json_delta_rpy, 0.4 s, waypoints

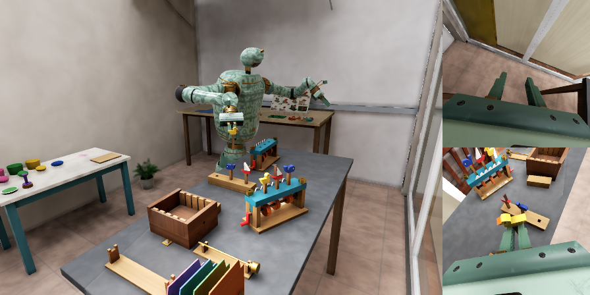R 401 -637 196, 45 -56 -70, -77 -63 1, 9. L 574 324 221, 69 11 -71, 18 -98 2, 40. Base. Camera 1010 -1554 503, -57 77 -31, 81 58 -4

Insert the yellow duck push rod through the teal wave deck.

{"right": {"position": {"x": 18.9, "y": 83.9, "z": 9.9}, "rotation": {"roll": 0.5, "pitch": 0.0, "yaw": 26.1}, "grip": 0.00}, "left": {"position": {"x": -0.1, "y": -0.1, "z": 0.2}}, "base": {"forward": -0.1, "left": 0.1, "turn_left": 0.0}}
